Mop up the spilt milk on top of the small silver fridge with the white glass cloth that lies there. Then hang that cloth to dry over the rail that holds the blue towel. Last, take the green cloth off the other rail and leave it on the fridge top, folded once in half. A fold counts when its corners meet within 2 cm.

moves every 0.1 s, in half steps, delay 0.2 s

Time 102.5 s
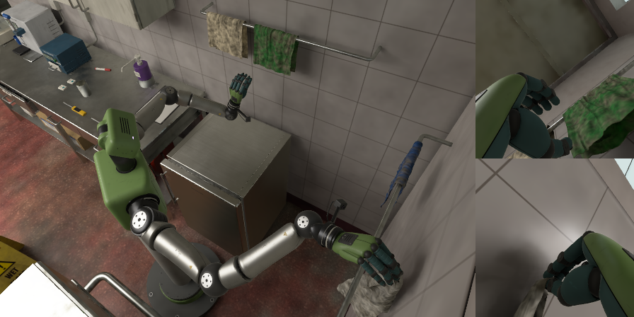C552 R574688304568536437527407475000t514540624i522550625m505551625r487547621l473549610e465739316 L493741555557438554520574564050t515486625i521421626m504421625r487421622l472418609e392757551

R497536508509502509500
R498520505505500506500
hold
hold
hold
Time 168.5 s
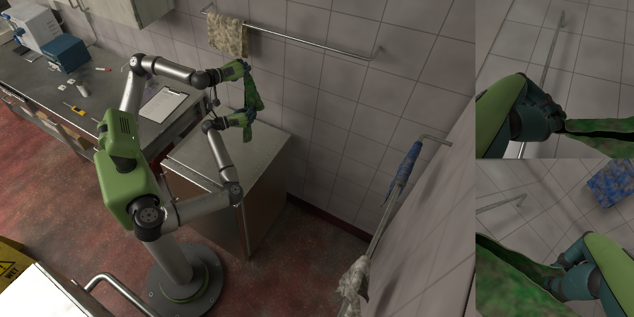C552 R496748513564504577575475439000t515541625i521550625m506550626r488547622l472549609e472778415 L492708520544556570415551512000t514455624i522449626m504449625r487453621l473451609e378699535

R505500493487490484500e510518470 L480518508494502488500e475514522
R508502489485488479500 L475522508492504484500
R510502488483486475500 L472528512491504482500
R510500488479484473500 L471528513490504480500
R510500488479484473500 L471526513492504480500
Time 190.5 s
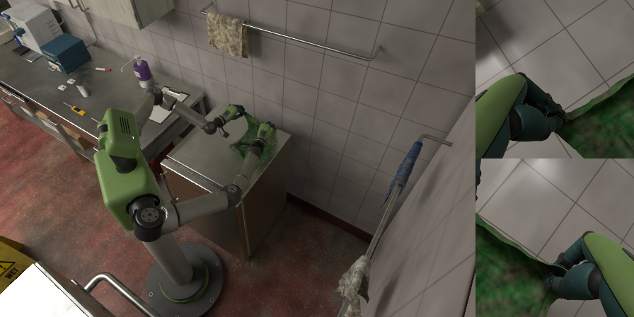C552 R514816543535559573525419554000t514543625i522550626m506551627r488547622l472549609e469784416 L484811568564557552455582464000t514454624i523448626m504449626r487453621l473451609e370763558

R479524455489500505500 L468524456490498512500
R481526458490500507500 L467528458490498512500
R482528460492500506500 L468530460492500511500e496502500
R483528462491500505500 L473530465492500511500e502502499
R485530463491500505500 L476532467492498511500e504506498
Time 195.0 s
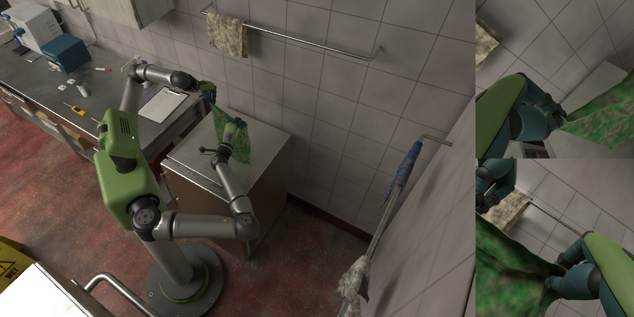C552 R477756496538534586515406531000t514543625i522550626m506551627r488547622l472549609e487758367 L449747524506600506426509433000t514453623i523447627m504448626r487453621l473451609e362725555

hold
hold
hold
hold
hold
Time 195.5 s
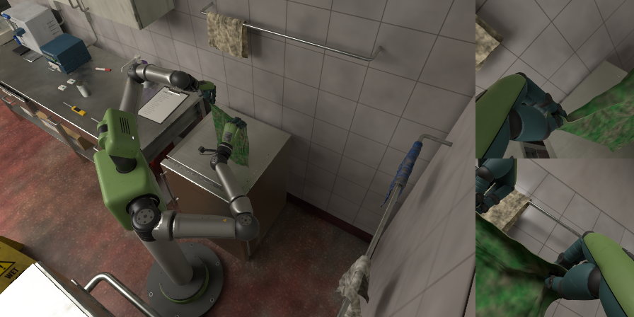C552 R477756496539534586515406530000t514543625i522550626m506551627r488547622l472549609e487758367 L449747524506600506426509433000t514453623i523447627m504448626r487453621l473451609e362724555

hold
hold
hold
hold
hold
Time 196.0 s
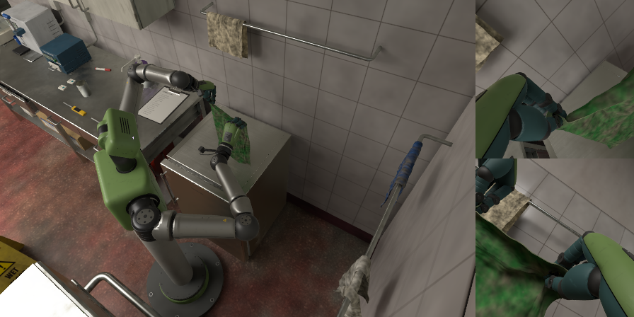C552 R477756496539534586515406530000t514543625i522550626m506551627r488547622l472549609e487758367 L449747524506600506426509433000t514453623i523447627m504448626r487453621l473451609e362724555

hold
hold
hold
hold
hold
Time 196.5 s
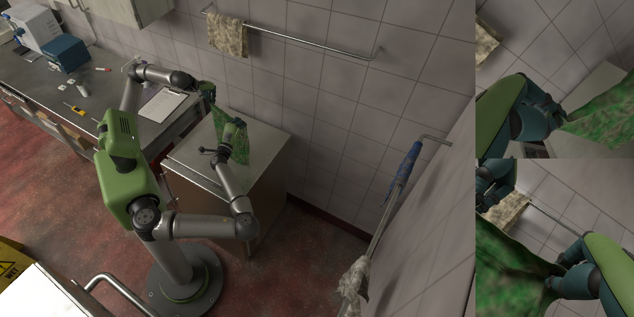C552 R477756496539534586515406530000t514543625i522550626m506551627r488547622l472549609e487758367 L449747524506600506426509433000t514453623i523447627m504448626r487453621l473451609e362724555

hold
hold
hold
hold
hold
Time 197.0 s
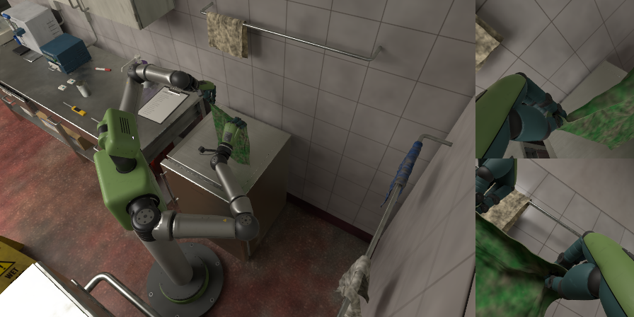C552 R477756496539534586515406530000t514543625i522550626m506551627r488547622l472549609e487758367 L449747524506600506426509433000t514453623i523447627m504448626r487453621l473451609e362724555

hold
hold
hold
R498508492 L495506494
R495518487 L491516487
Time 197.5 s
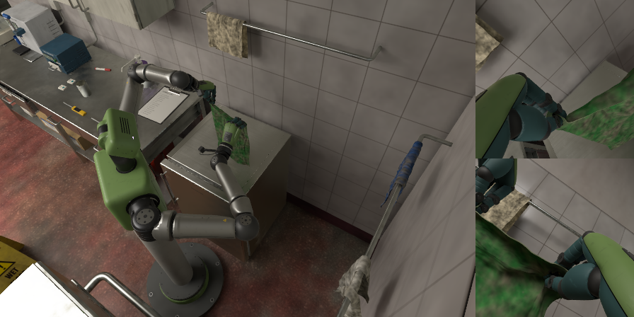C552 R477756496539534586515406530000t514543625i522550626m506551627r488547622l472549609e487758367 L449747524506600506426509433000t514453623i523447627m504448626r487453621l473451609e362724555

R494524483503500501500 L489520483
R494526483 L489520483
R492526484 L489522483
R492526484 L489524483498502501500e494500501
R494528483 L489524483
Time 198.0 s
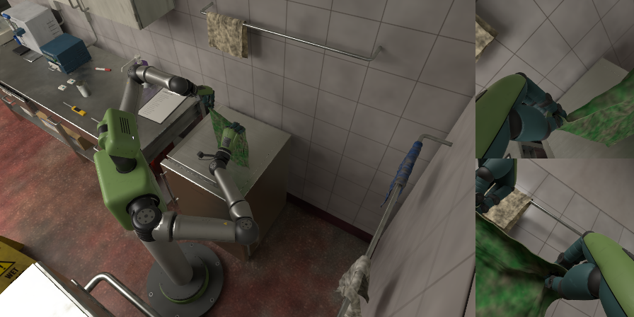C552 R475761492539533586515406530000t514543625i522550626m506551627r488547622l472549609e486763364 L446752520506600506426509433000t514453623i523447627m504448626r487453621l473451609e361726556

R494526485 L490522485
R506524499 L504522498
R521522514498500501500 L517520516498502501500
R530518527 L525514527
R532512531 L527510531498500501500
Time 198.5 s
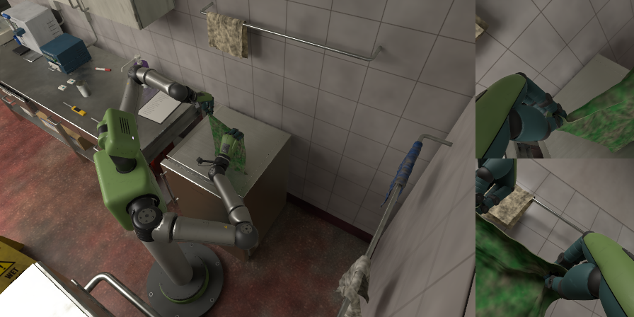C552 R474767491539533586515406530000t514543625i522550626m506551627r488547622l472549609e486767363 L446758519506600506426508433000t514453623i523447627m504448626r487453621l473451609e361727556

R532508531 L530508532496500502500
R534508532498502501500e501496524 L530508532
R534508532e502494526 L531506534498502501500
R534508532498500501500 L531506534
R532510531499500503500 L530508532498502501500
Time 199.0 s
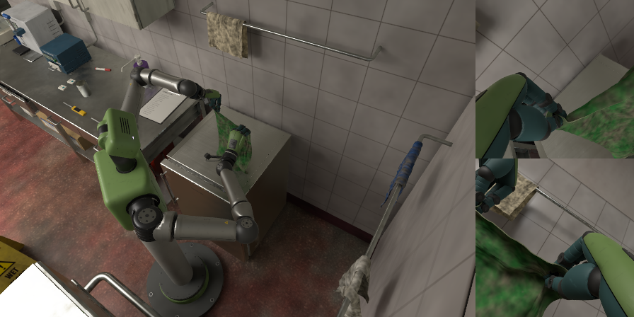C552 R483771501539535585515406532000t514543625i522550626m506551627r488547622l472549609e486767370 L454762528504600503426505433000t514453623i523447627m504448626r487453621l473451609e363731557

R534508532 L530506532499500503500
R533510533498502501500 L531506534498500501500e510498497
R534510532498502501500 L531506534
R532508531 L529506535498502501500
R533508530 L530506532
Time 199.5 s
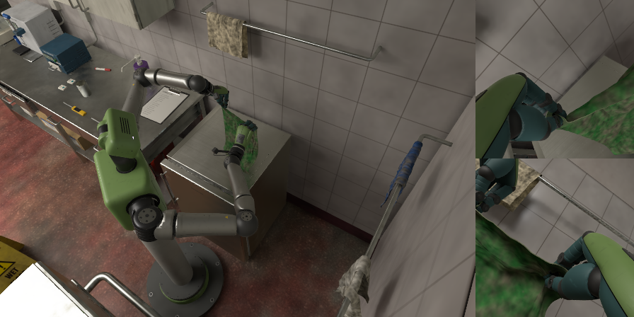C552 R490773509538537585516407533000t514543625i522550626m506551627r488547622l472549609e486768375 L462764536502600502426503433000t514453623i523447627m504448626r487453621l473451609e366732557

R532508526498502501500 L528506528498500501500
R525506523 L522504525
R516502514 L512500514
R509500504501500502500 L505496504
hold
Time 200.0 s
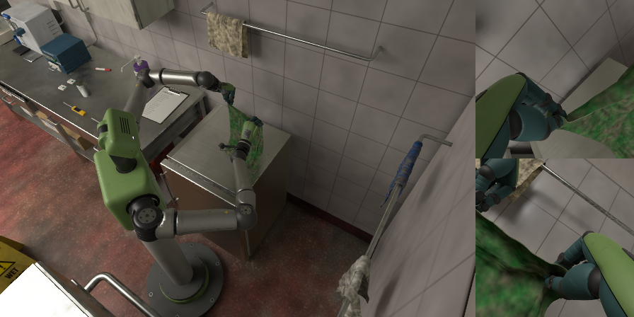C552 R497776517539538584516408535000t514543625i522550626m506551627r488547622l472549609e485769383 L468767544500600501426501433000t514453623i523447627m504448626r487453621l473451609e370733556

hold
hold
hold
hold
hold
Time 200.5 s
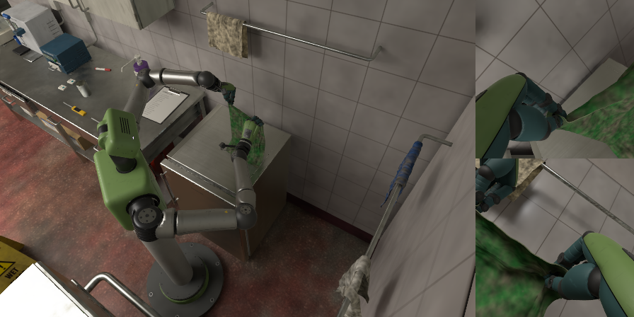C552 R497776517538538584516408535000t514543625i522550626m506551627r488547622l472549609e485769383 L469767544501600501426501433000t514453623i523447627m504448626r487453621l473451609e370733556

hold
hold
hold
hold
R509500504 L506496508498502501500
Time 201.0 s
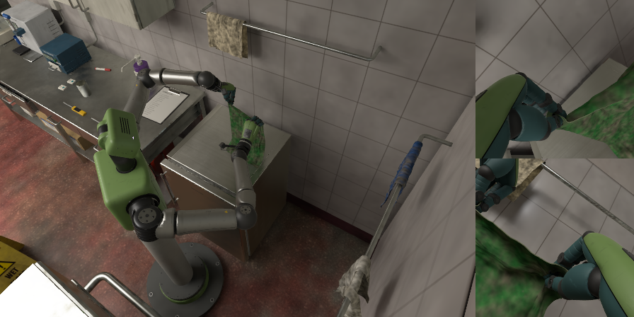C552 R497776517538538584516408535000t514543625i522550626m506551627r488547622l472549609e485769383 L469767544501600501426501433000t514453623i523447627m504448626r487453621l473451609e370733556

R517502511 L514496515496502502500
R521502519 L520498521496500505500
R523502519 L521496523496500505500
R521502519 L517496520496502505500
R516502514 L514496518495502503500
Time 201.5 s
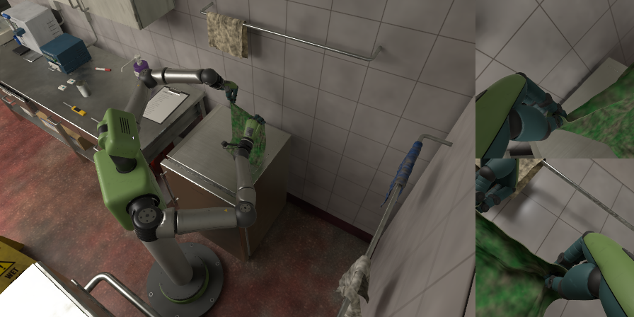C552 R500776520538538584516408535000t514543625i522550626m506551627r488547622l472549609e485770385 L472767547498600499426498433000t514453623i523447627m504448626r487453621l473451609e372733556

R513500507 L508496512
R507500501 L504496503
hold
hold
hold
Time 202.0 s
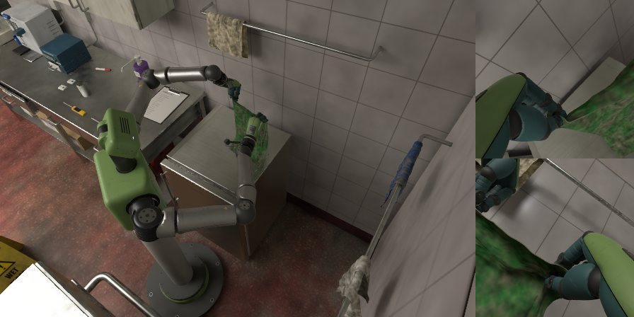C552 R502776523538538584516408535000t514543625i522550626m506551627r488547622l472549609e484771388 L474767550496600496425494434000t514453623i523447627m504448626r487453621l473451609e375734555

hold
hold
hold
hold
hold
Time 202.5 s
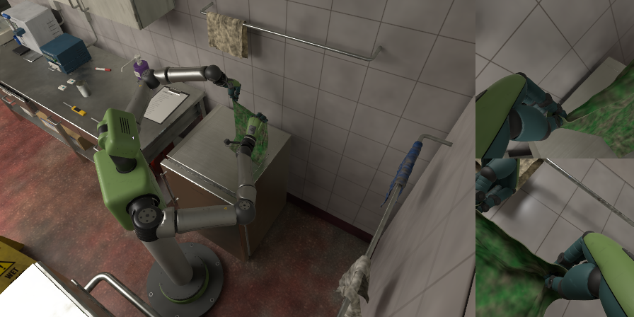C552 R502776523538538584516408535000t514543625i522550626m506551627r488547622l472549609e484771388 L474767550496600496425494434000t514453623i523447627m504448626r487453621l473451609e375734555

hold
hold
hold
hold
hold
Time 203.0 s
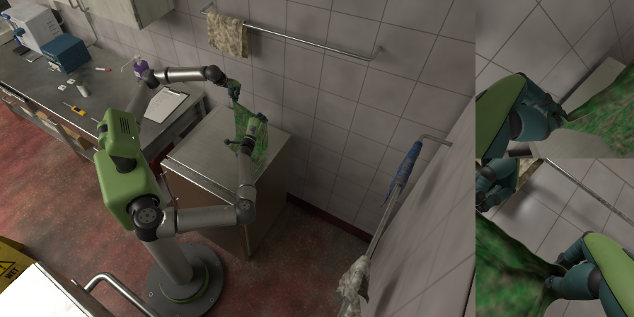C552 R502776523538538584516408535000t514543625i522550626m506551627r488547622l472549609e484771388 L474767550496600496425494434000t514453623i523447627m504448626r487453621l473451609e375734555

hold
hold
hold
hold
hold
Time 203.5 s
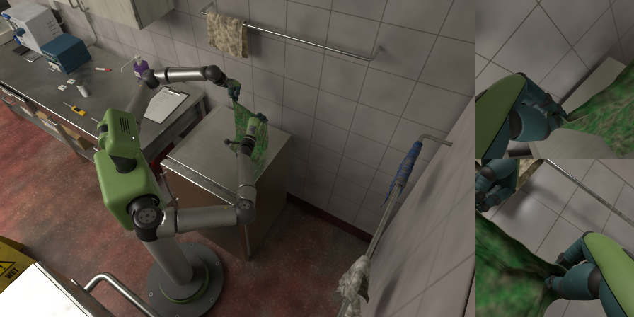C552 R502776523538538584516408535000t514543625i522550626m506551627r488547622l472549609e484771388 L474767550496600496425494434000t514453623i523447627m504448626r487453621l473451609e375734555

hold
hold
hold
R509508504 L504504507504500495500
R514518511498502501500 L509514513509500491500e488502504
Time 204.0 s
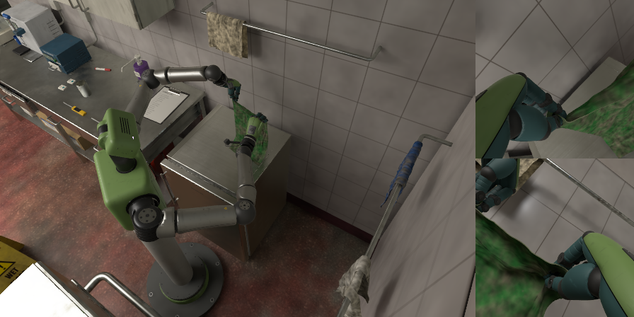C552 R502776523538538584516408535000t514543625i522550626m506551627r488547622l472549609e484771388 L474767550496600496425495434000t514453623i523447627m504448626r487453621l473451609e375734555

R522530520495502503500e494502523 L515528520514500484500
R524540526493502504500 L517536525518500477500
R526544529491502505500 L519544528519502477500
R529548530491502505500 L522548529520502474500
R532552531491504505500 L523552531518502473500
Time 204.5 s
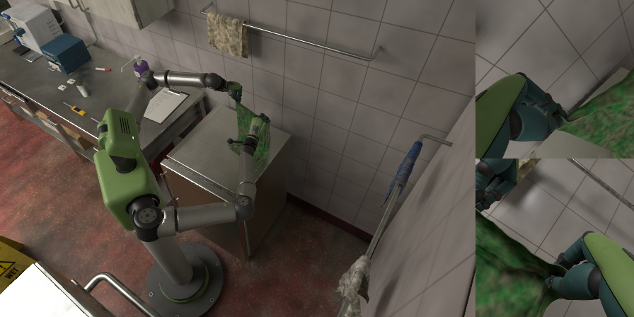C552 R506784528538543582518410539000t514543625i522550626m506551627r488547622l472549609e483772393 L478774555509599508426512434000t514453623i523447627m504448626r487453621l473451609e373736556

R530556532491504505500 L522554534516502474500
R528556533491504505500 L522556534516502474500
R530556532492504502500 L524558533515502472500e492538506
R530560532492506502500 L523560536514504470500
R528560533491506505500 L523560536513504473500
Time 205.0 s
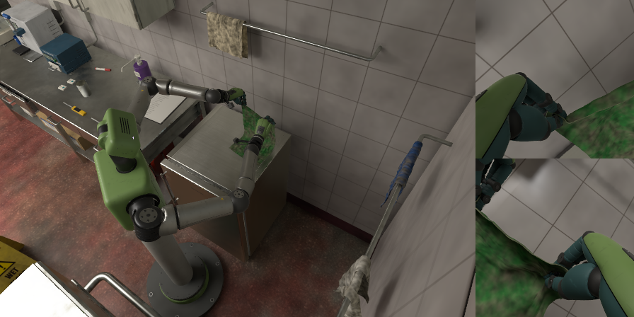C552 R513798537538551577522414546000t514543625i522550626m506551627r488547622l472549609e478777404 L485789564532592523431539439000t514453623i523447626m504448626r487453621l473451609e369747559

R527560531491504505500 L522560534513502473500
R524558526490504503500 L518560527513504473500
R509550504491502505500 L497552504509504482500
R492538484492498506500 L476540476505502488500e485526501
R484528470493496508500e526504459 L467528458
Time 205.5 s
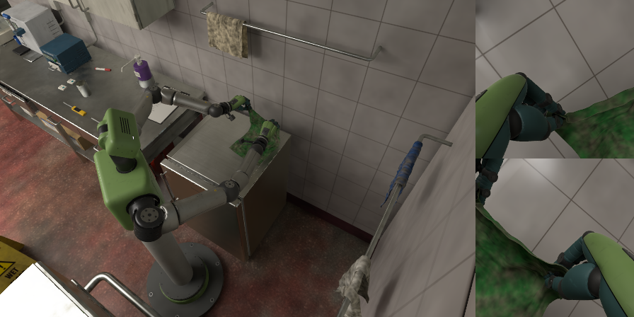C552 R520814545539559571526419553000t514543625i522550626m506551627r488547622l472549609e467782420 L491805572553579532441561447000t514453623i523447626m504448626r487453621l473451609e370761559

R480522465493496508500 L465526455
R478522466493498508500 L466526457501500502500
R478524466492498506500 L467526458
R480526470492498506500 L469530462502498504500
R481526472494498505500 L473534465
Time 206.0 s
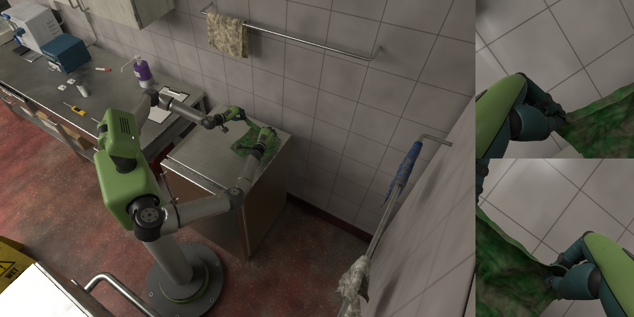C552 R514821537533566568529425559000t514543625i522550626m506551627r488547622l472549609e472783411 L483813561556576533443564448000t514453623i523447626m504448626r487453621l473451609e365766559

R484528472494498505500 L476534467502500504500e502510499
R484530472494498505500 L477536469503500505500e504508498
R485528474494500505500 L478536471503500505500e505512497
R485530474493500504500 L478538471505500504500
R484530477493500504500 L476538472505500504500
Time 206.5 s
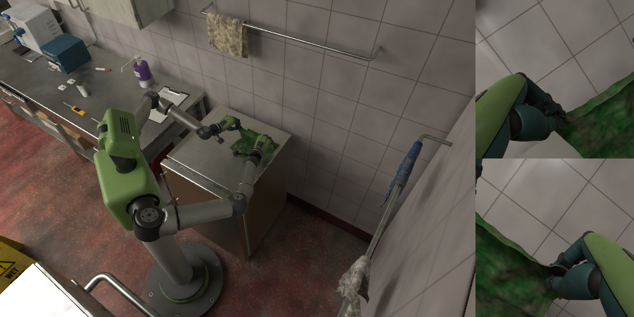C552 R508829529528571564531430564000t514543625i522550626m506551627r488547622l472549609e476782404 L476823552553577535442563449000t514453623i523447626m504448626r487453621l473451609e364769559

R486528478493500504500 L479536473503498505500
R487526480495500503500 L480532474503498505500
R491520482496500505500 L485526479
R495512489 L490516489502500504500
R500504496
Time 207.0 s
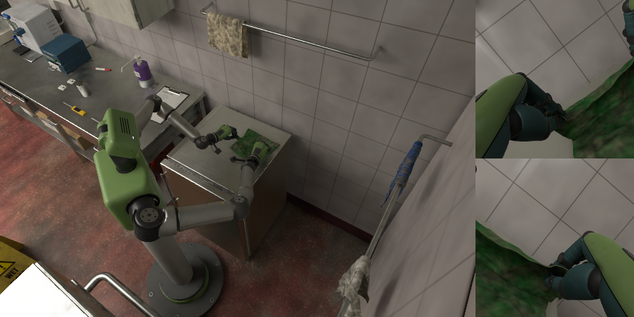C552 R504836523526575560532434568000t514543625i522550626m506551627r488547622l472549609e478782400 L470832544550578538439562451000t514453623i523447626m503448626r487453621l473451609e366775557

hold
R502500499
hold
hold
hold
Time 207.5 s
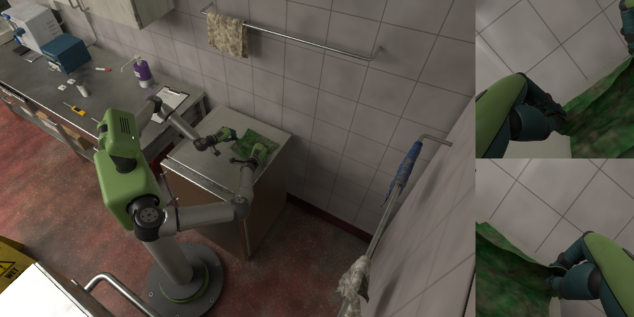C552 R503837522525576560533435569000t514543625i522550626m506551627r488547622l472549609e478782399 L469834543549579538439562451000t514453623i523447626m503448626r487453621l473451609e366776557

hold
hold
hold
hold
R502506495 L498510501
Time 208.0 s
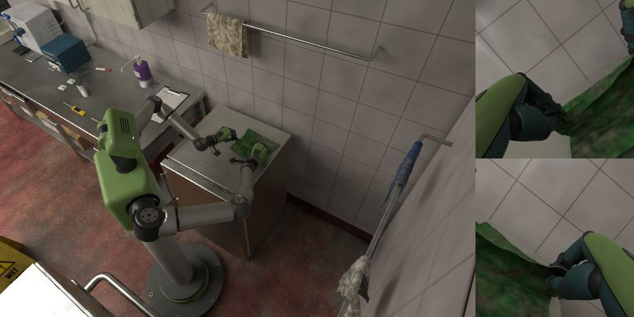C552 R503837522525576560533435569000t514543625i522550626m506551627r488547622l472549609e478782399 L469834543549579538439562451000t514453623i523447626m503448626r487453621l473451609e366776557

R501514493497502499500 L497520499498500501500
R500518491 L497526499497500504500e505504497
R499518489498500501500 L496528500497500504500e508504498
R500522487496500502500 L496528497
R501520488496502500500 L496528497499500503500
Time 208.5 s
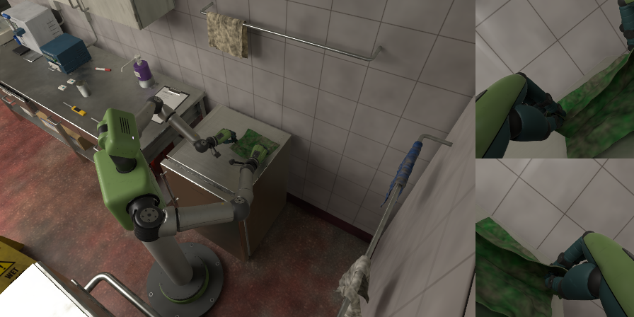C552 R502840521526577558533436570000t514543625i522550626m506551627r488547622l472549609e478783399 L469838543548580537438560450000t514453623i523447626m503448626r487453621l473451609e367777557

R500518491 L496528500497500504500
R502516490498502501500 L496524502
L496512502
R504502495 L497504504
R505500497
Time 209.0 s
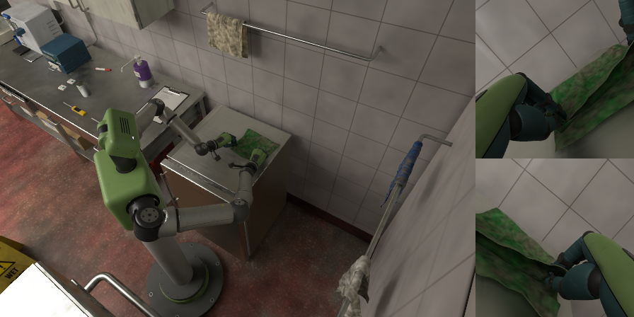C552 R501845519525579556534438571000t514543625i522551626m506551627r488547622l472549609e478785398 L468845541547581535436559450000t514453623i523447626m503448626r487453621l473451609e368780556

hold
hold
hold
hold
hold
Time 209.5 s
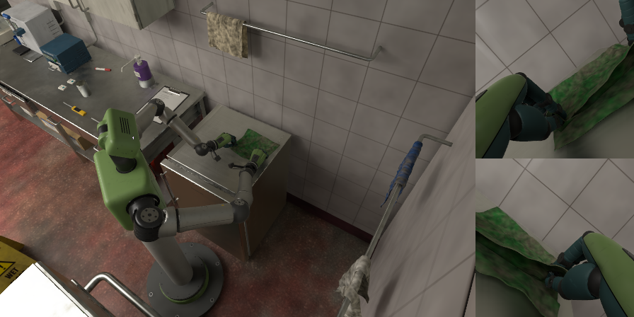C552 R501846519525579556534438571000t514543625i522551626m506551627r488547622l472549609e478785398 L468845541547581535436559450000t514453623i523447626m503448626r487453621l473451609e368780556

hold
hold
hold
hold
hold
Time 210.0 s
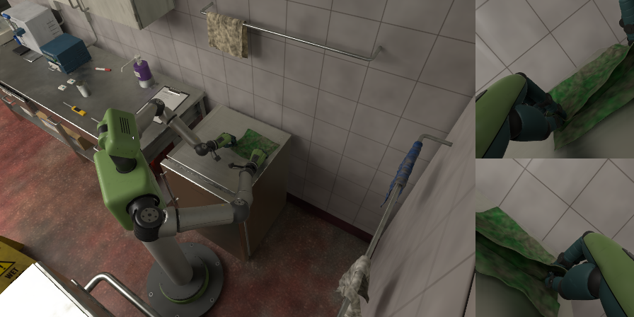C552 R501846519525579556534438571000t514543625i522551626m506551627r488547622l472549609e478785398 L468845541547581535436559450000t514453623i523447626m503448626r487453621l473451609e368780556

R505496497 L497500504
R505494497t504525487i498486493m498492495r499504500l499504501 L497498504t504479489i497516493m501506495r500496501l498496501
R506494499t502503497i500503499m498507498r500510500l498512501 L498496505t502501498i498499499m500493499r499486502l498486502
R506494499t501482500i500519501m498521501r499519500l500524501 L498494505t501522501i498486500m500480501r499475502l499479501
R506492499t501477500i499518500m500516499r500522501l501519500 L499494503t500526502i496481499m500484500r500482500l501479499
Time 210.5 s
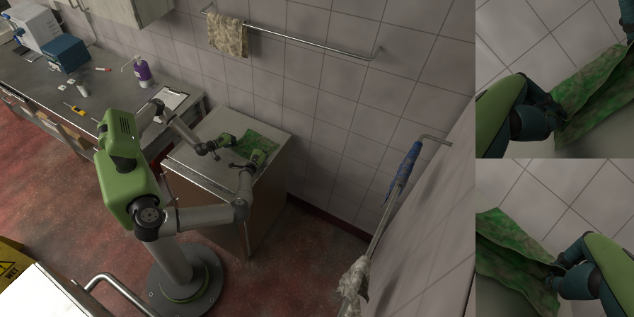C552 R501845518525579556534438571000t514544624i522551626m505552626r487549622l472551610e478784397 L468845541547581535436558450000t515453623i525447626m504447626r487451622l472449610e368780556

R504492498t500476501i498518499m500514500r501514500 L501494502t501527501i498482498m501486499r501491499l501488499
R498494501t499489500i499508499r501508499l501505499 L502494499t500511500i499491499m501495498r501496498l501494499
R498496501t500497500i500503499 L500494500t500503500i500498500
R498496501t500501500i500499500 L500494500
R497494499 L499494498r500499500
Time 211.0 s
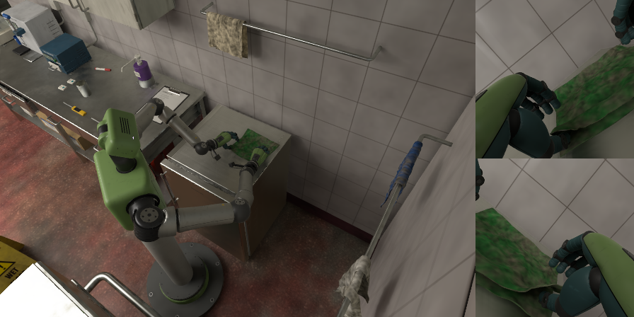C552 R502843518526579556534438571037t515520624i521573625m504572626r488572621l472573610e479783397 L468843542546581536436558449037t515479624i521427625m504428625r487430622l472426610e368779556

R493492490501498502500 L492492493499500503500t500499500m500501501
R489490479502494504500m500499500 L484488486496502506500
R486482469502492504500 L476480479495502507500e486480507
R487472466503492505500 L471472479496502506500e482476509
R499450467506494504500 L469450489498500505500e470470511
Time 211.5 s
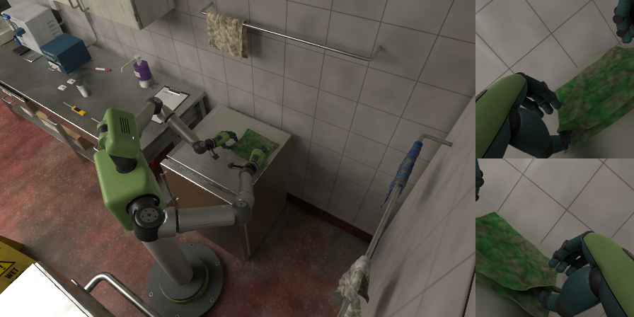C552 R500841515523579557533438572036t515521624i521572625m504572626r488573621l472574610e480782394 L465841540544583534434556449035t515479624i521428625m504428626r488428621l472426609e366778557

R511428469507496501500 L470430499497500504500e460462514
R520420474507498501500 L474420507e457458513
R521426480507498501500 L480424510501502502500
R517444485506498499500 L487442509
R513462491 L492462506
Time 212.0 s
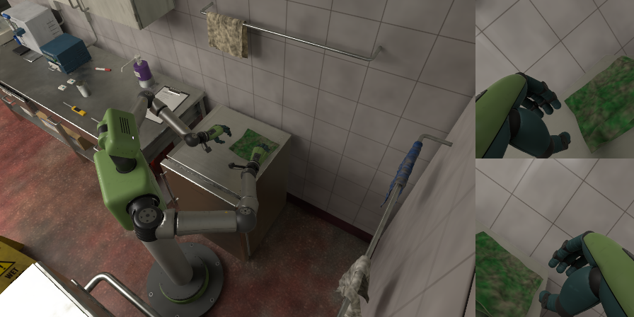C552 R502825507519576563531435569035t515521624i521572625m504572626r488573621l472574610e485773382 L457824538542585532432553448035t515479624i521428625m504428626r488428621l472426609e358769560

R507482496503500501500 L495482503
hold
hold
hold
R492496488t500495500i500506500m500506500r500506500l500506500 L498498496502504499500t500505500i500494500m500494500r500494500l500494500
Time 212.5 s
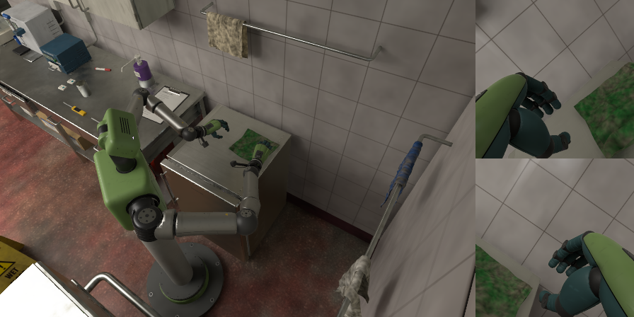C552 R504818505519574565531433568035t515521624i521572625m504572626r488573621l472574610e486769377 L456817539541585532432552449035t515478624i521428625m504428626r488428621l472426609e352765561

R485492474t500490500i500510500m500510500r500510500l501509500 L494494492502510499500t500510500i500490500m500490500r500490500l500490500
R481488463t500491500 L486490485500516500500
R479488459l500505499 L482490482498520501500
R477486456 L481488481499522498500
R475486456 L481488481499522498500
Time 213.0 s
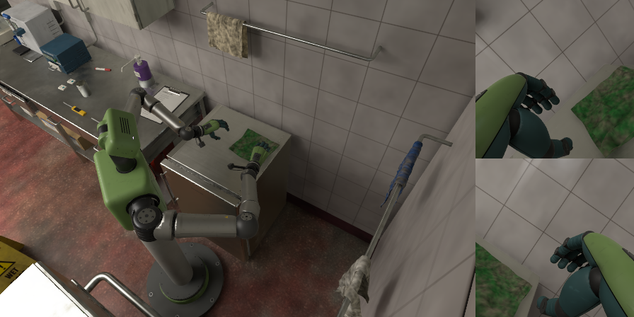C552 R501816499519574565531433567053t515513624i521581625m504581626r488582621l473583610e486767373 L454816537544585529428553456053t515487624i521419625m504419626r487419621l472416609e349764561

R480490465l500501500 L486492485500516500500
R486492473 L491494491500510500500
R493496486
hold
R500500500 L500500500
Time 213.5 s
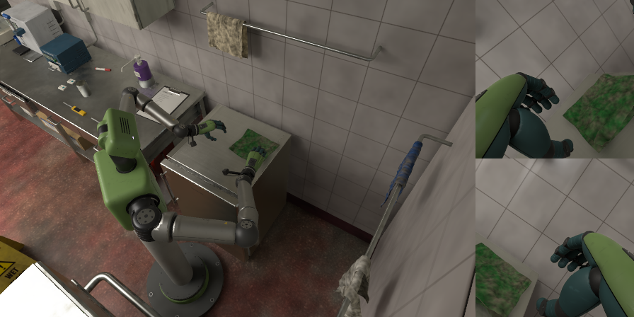C552 R496813490519574565531433567055t515512624i521582625m504581626r488582621l472585609e486763363 L450814533548585522422553467055t515488624i521418625m504419626r487418621l472416609e339762560

hold
L500502500498500501500
L508506503497498504500
L517512507495492507500
L528520510490486512500e549498504
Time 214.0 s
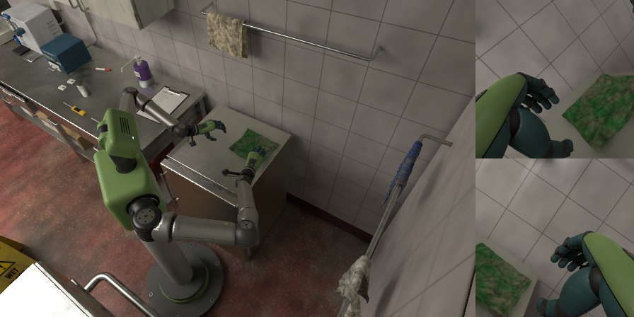C552 R495813490519574565531433568055t515512624i521582625m504581626r488582621l472585609e486763362 L450814533548585522422552466055t515488624i521418625m504419626r487418621l472416609e339762560

L536528513487484518500
L542532517486480521500
L545534517484478522500
L545534517484478522500
L545536517484478522500
